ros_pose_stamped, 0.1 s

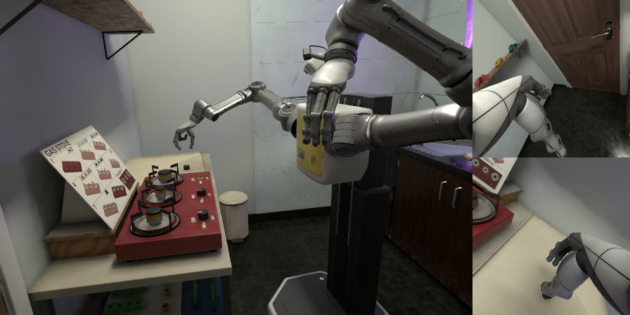R 577 -526 156, 0 1 -100, 99 -13 0, 43, tips 14 21 134, 26 81 135, 7 80 135, -11 44 71. L 342 480 407, 0 0 -100, -71 -70 0, 104, tips 9 10 133, 25 -112 135, 6 -113 135, -11 -113 131. Base. Camera 645 1019 535, -21 -94 -28, -97 23 -4
right_pose: {position: {x: 0.5772, y: -0.5263, z: 0.1559}, orientation: {x: -0.753, y: -0.658, z: -0.001, w: 0.004}}
right_gripper: {position: 0.0432}
right_thumb: {thumb_x: 0.0137, thumb_y: 0.0210, thumb_z: 0.1339}
right_index: {index_x: 0.0258, index_y: 0.0806, index_z: 0.1351}
right_middle: {middle_x: 0.0069, middle_y: 0.0803, middle_z: 0.1352}
right_ring: {ring_x: -0.0106, ring_y: 0.0435, ring_z: 0.0710}
left_pose: {position: {x: 0.3420, y: 0.4797, z: 0.4069}, orientation: {x: 0.923, y: -0.385, z: 0.002, w: 0.000}}
left_gripper: {position: 0.1037}
left_thumb: {thumb_x: 0.0088, thumb_y: 0.0099, thumb_z: 0.1331}
left_index: {index_x: 0.0249, index_y: -0.1125, index_z: 0.1348}
left_middle: {middle_x: 0.0065, middle_y: -0.1126, middle_z: 0.1353}
left_ring: {ring_x: -0.0114, ring_y: -0.1132, ring_z: 0.1313}
base: {forward: 0.0000, left: 0.0000, turn_left: 0.000}

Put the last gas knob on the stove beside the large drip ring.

right_pose: {position: {x: 0.5788, y: -0.5720, z: 0.1299}, orientation: {x: -0.820, y: -0.572, z: -0.001, w: -0.001}}
right_gripper: {position: 0.0436}
right_thumb: {thumb_x: 0.0136, thumb_y: 0.0211, thumb_z: 0.1339}
right_index: {index_x: 0.0258, index_y: 0.0813, index_z: 0.1351}
right_middle: {middle_x: 0.0069, middle_y: 0.0805, middle_z: 0.1352}
right_ring: {ring_x: -0.0106, ring_y: 0.0435, ring_z: 0.0711}
left_pose: {position: {x: 0.3422, y: 0.4797, z: 0.4068}, orientation: {x: 0.923, y: -0.385, z: 0.002, w: 0.001}}
base: {forward: 0.0001, left: -0.0002, turn_left: 0.000}
